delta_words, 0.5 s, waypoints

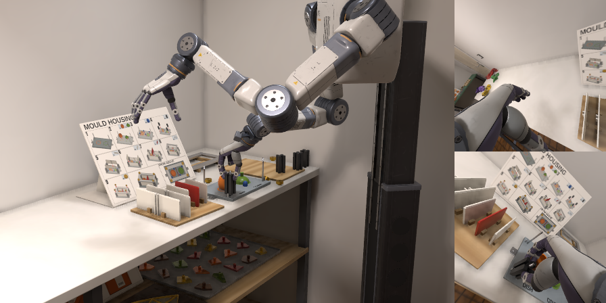R 10 581 1947, -1 100 2, -82 -2 57, 22, tips 15 28 124, 23 65 125, 6 65 125, -10 42 56, -22 42 51. L -199 325 1664, 0 100 0, 99 0 14, 96, tips 15 12 123, 21 -106 124, 4 -106 125, -13 -107 122, -28 -104 102. Base. Camera 666, 0 25 97, 100 0 0

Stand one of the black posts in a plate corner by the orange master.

R down 9 tipaway 0 close 15t501519494i499490497m500490496r500500500l500500500 L right 0 B500500500
